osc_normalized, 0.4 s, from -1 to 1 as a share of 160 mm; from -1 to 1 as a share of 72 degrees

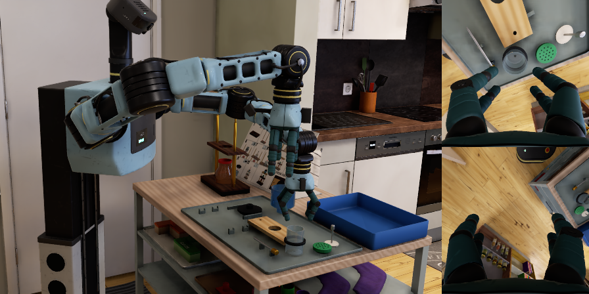R 524 -232 1214, 0 0 -100, 0 100 0, 112, tips 19 -66 131, 19 66 131, -19 66 131, -19 -66 131. L 545 154 955, 0 0 -100, 96 27 0, 53, tips 18 35 131, 19 -35 131, -19 -34 131, -19 34 131. Base. Camera 613 -1347 1509, -20 95 -23, 98 21 3

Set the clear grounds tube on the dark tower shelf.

[0.001, 0.002, 0.000, 0.000, 0.000, 0.000, -1.00, 0.000, 0.000, 0.000, 0.000, 0.000, 0.000, 0.000, 0.000, 0.000, 0.000, 0.000, 0.000, -0.018, 0.038, -0.006, -0.004, 0.004, 0.000, 0.04, 0.000, 0.000, 0.000, 0.000, 0.000, 0.000, 0.000, 0.000, 0.000, 0.000, 0.000, 0.000, 0.000, 0.000, 0.000]
